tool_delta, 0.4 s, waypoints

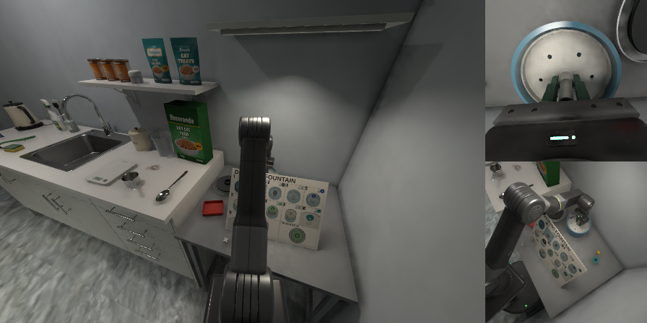R 127 634 786, 0 100 0, -95 0 32, 29. Base. Camera 720, 0 57 82, 100 0 0

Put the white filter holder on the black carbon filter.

R500500465500500500471 B500500500
